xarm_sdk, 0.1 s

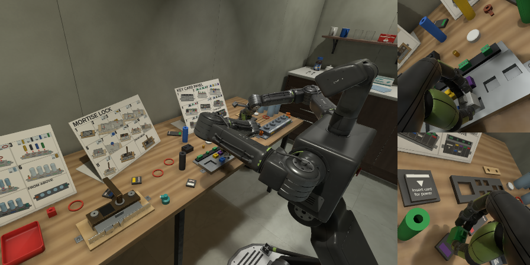R 541 -302 103, 0 0 -100, 73 -68 0, 21, tips 15 28 124, 24 64 125, 6 64 125, -10 43 56, -22 41 51. L 453 -60 59, 3 -1 -100, -100 -3 -3, 17, tips 14 -32 124, 23 -63 125, 6 -64 125, -10 -43 56, -22 -42 51. Base. Camera -67 739 703, 59 -64 -50, -70 -71 7
right.set_servo_cartesian([541.4, -302.2, 102.5, -179.7, 0.1, 47.2])
right.set_gripper_position(182)
right.move_thumb(14.8, 28.3, 123.9)
right.move_index(23.6, 63.7, 125.5)
right.move_middle(5.7, 64.0, 125.1)
right.move_ring(-10.0, 42.9, 56.1)
right.move_little(-22.0, 41.5, 50.8)
left.set_servo_cartesian([452.7, -60.1, 59.0, -178.5, -0.5, -88.4])
left.set_gripper_position(148)
left.move_thumb(14.3, -31.7, 123.7)
left.move_index(23.4, -63.0, 125.4)
left.move_middle(5.5, -63.8, 124.5)
left.move_ring(-10.4, -43.1, 55.7)
left.move_little(-22.0, -41.8, 50.8)
base.move(0.0, 0.0, 0.0)

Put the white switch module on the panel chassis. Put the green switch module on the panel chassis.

right.set_servo_cartesian([541.4, -302.3, 102.5, -179.8, 0.2, 47.2])
right.set_gripper_position(50)
right.move_thumb(16.3, 49.1, 117.0)
right.move_index(21.8, 52.8, 121.5)
right.move_middle(5.4, 54.1, 121.2)
right.move_ring(-10.1, 42.7, 55.9)
right.move_little(-21.5, 41.5, 51.1)
left.set_servo_cartesian([453.3, -60.1, 53.5, -178.4, -0.5, -88.4])
left.set_gripper_position(15)
left.move_thumb(15.8, -49.9, 117.7)
left.move_index(21.6, -51.7, 121.3)
left.move_middle(5.3, -54.5, 120.8)
left.move_ring(-10.6, -43.4, 55.5)
left.move_little(-21.6, -41.8, 50.8)
